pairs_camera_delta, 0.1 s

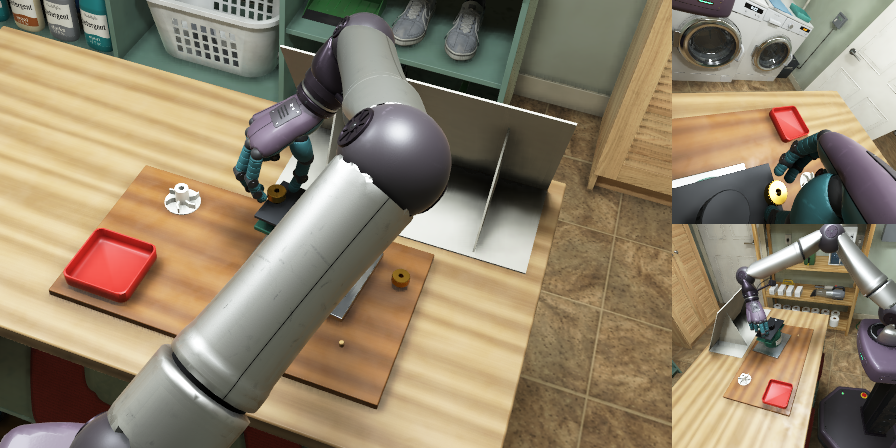R -81 -51 1139, -5 68 73, -96 17 -23, 32, tips 15 23 124, 24 70 126, 7 70 125, -10 40 65, -22 39 59. Base. Camera 1836, 6 -68 -73

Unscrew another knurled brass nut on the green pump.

position x=+0 y=-1 z=+0 rotation rx=-2.1 ry=+26.8 rz=+30.0 grip=-1 thumb thumb_x=+0 thumb_y=+0 thumb_z=+0 index index_x=+0 index_y=+0 index_z=+0 middle middle_x=+0 middle_y=+0 middle_z=+0 ring ring_x=+0 ring_y=+0 ring_z=+1 little little_x=+0 little_y=+0 little_z=+0 | base forward=+0 left=+0 turn_left=+0.0
